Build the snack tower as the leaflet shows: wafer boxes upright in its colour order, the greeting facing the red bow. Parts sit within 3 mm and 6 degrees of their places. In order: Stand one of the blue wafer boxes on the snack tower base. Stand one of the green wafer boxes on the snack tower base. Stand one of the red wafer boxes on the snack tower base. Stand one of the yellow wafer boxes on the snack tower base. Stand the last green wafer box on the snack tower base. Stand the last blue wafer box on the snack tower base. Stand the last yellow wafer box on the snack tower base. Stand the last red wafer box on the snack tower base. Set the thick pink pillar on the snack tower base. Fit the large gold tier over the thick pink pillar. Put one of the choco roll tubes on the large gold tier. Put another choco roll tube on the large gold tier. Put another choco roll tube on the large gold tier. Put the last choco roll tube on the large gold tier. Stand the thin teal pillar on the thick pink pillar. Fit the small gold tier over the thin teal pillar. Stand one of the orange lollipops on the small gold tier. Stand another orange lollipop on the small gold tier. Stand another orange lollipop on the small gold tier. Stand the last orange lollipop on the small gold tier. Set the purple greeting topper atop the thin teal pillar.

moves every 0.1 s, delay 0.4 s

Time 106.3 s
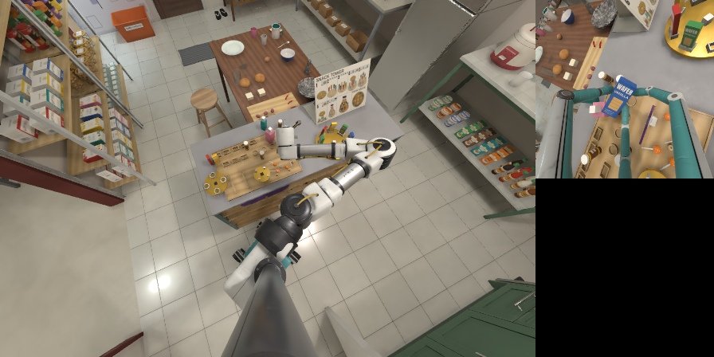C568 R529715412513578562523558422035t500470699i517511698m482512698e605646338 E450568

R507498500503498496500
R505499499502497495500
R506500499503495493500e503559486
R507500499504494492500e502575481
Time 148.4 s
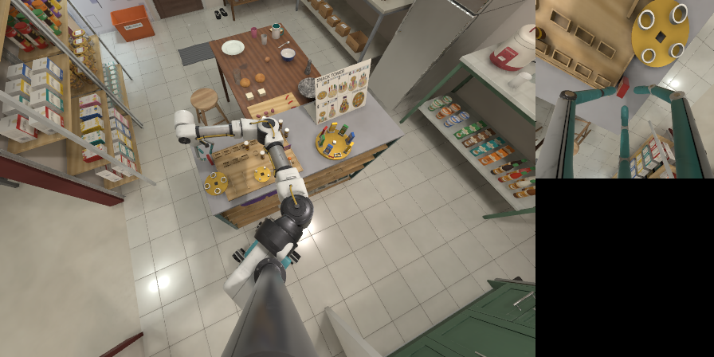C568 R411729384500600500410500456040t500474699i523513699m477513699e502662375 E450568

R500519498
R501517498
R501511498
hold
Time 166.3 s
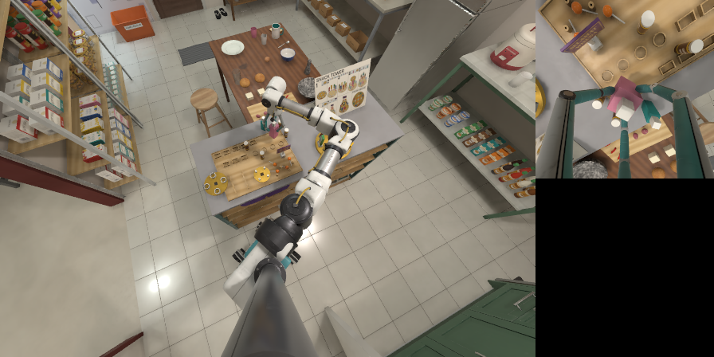C568 R513721427499600500423500564045t500473699i527515699m475514700e579651363 E450568

R567488493499492500500
R567489493500492499500
R567489493500492499500
R567488493500492499500
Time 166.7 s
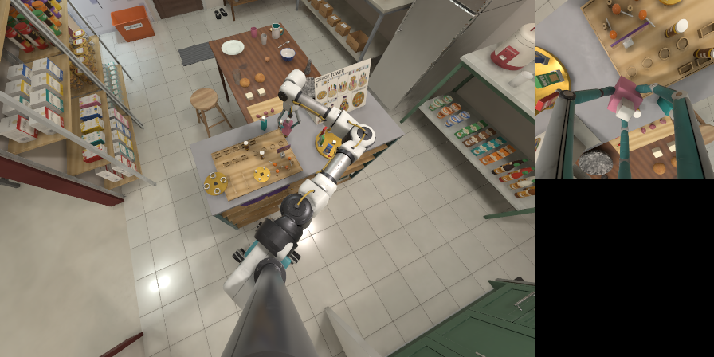C568 R533713426499600500418499557044t500473699i527515699m475514700e590648354 E450568

R567489493500492500500e518500477
R567489493500492500500
R567489493500492500500
R567490493500492500500
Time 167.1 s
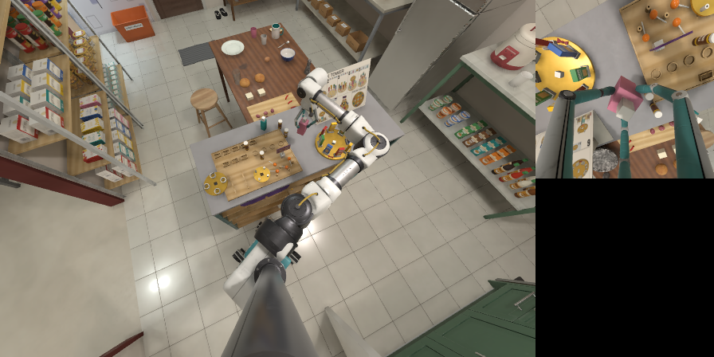C568 R556710424499600500413500549044t500473699i527515699m475514700e600646344 E450568

R567493493500492500500
R566499493500493499500
R562512493500493499500t500509498i484494496m517493496
R556527494500494499500e504505493
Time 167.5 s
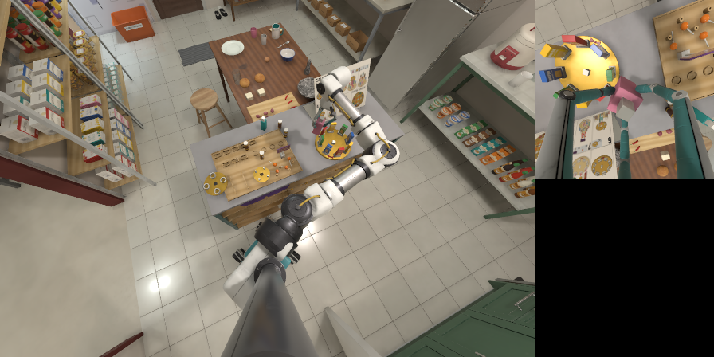C568 R578707422499600499408499540044t500473699i527515699m475514700e606646335 E450568

R542541496500495500500
R529550497
R515546498500498499500
R506537498
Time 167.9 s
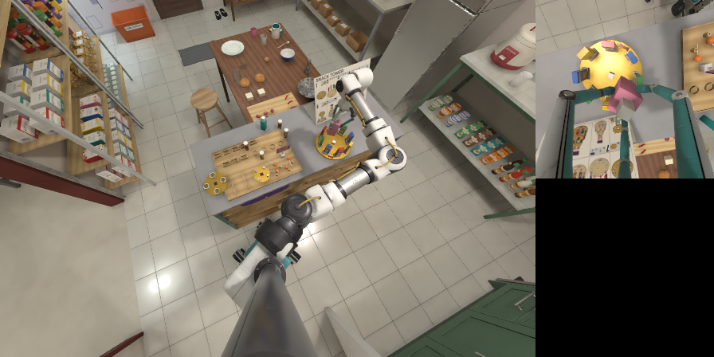C568 R600708421499600499405499532045t500473699i526515699m475514700e609645329 E450568

R501522498
hold
R499502499501500500500
hold
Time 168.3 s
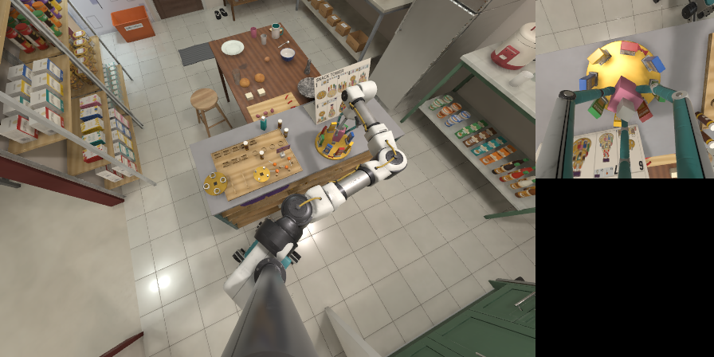C568 R610724420499600498404499529045t500474699i526515699m475514700e610646327 E450568

R499498498t500508498i484494496m517494495
hold
hold
R498500499500500501500
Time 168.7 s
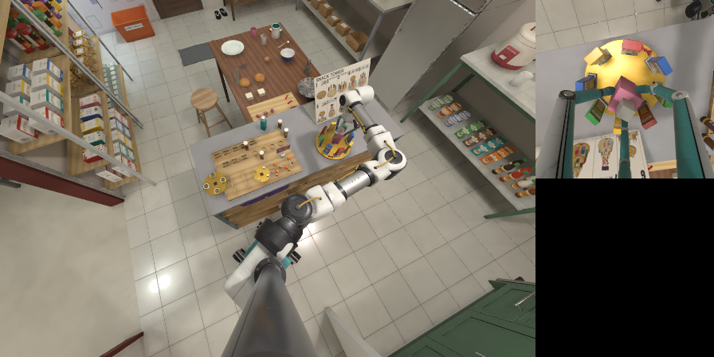C568 R610728420499600499404500528045t500474699i526515699m475514700e611647327 E450568

R498503500500499501500
R498504500
R498504500
R498503499
R498503499
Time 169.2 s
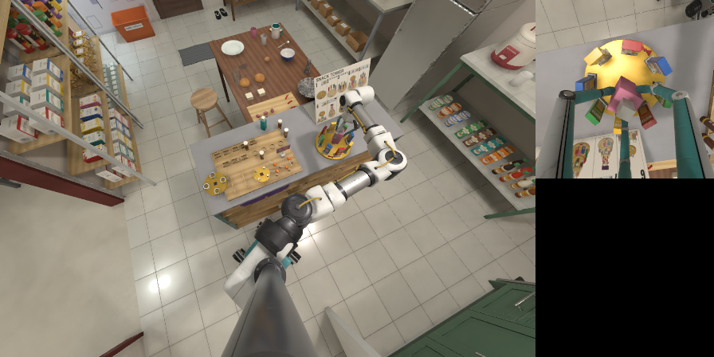C568 R610728420499600499404499528045t500474699i526516699m475515700e611647327 E450568

R499506498
R499509498
R499512498
R499512499
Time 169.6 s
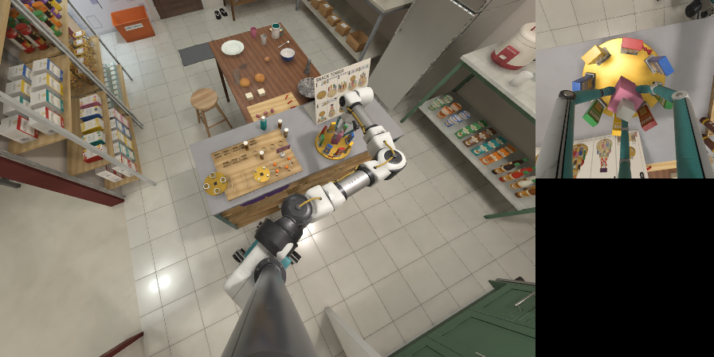C568 R610730420498600499404499527045t500474699i526516699m475515700e610647327 E450568

R499508499
hold
hold
hold
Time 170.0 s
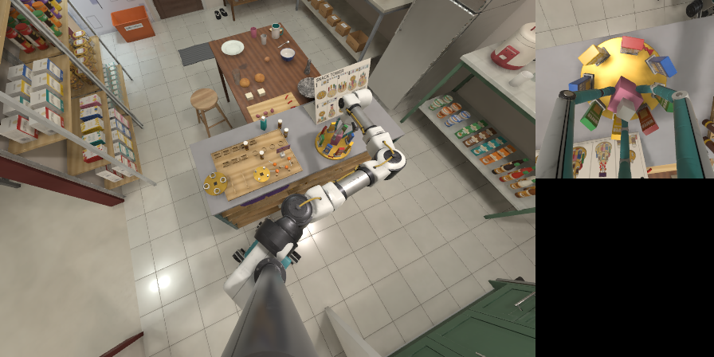C568 R610733420498600499404499527045t500474699i526516699m475515700e610647328 E450568

Rt500504499i492497498m509497498
Rt500499500i500500501m501500500
Ri501500500m499500500
Rt500498500i501501500m499501500
